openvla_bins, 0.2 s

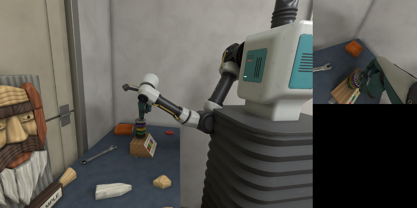R -81 76 801, -9 97 21, -18 -22 96, 5, tips 17 32 107, 18 62 108, 6 43 74, -10 40 66, -22 40 60. Base. Camera 1275, 4 -97 -23

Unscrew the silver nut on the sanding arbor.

127 128 129 130 81 114 7 128 127 128 128 127 128 128 128 128 128 128 128 128 128 128 128 128 128
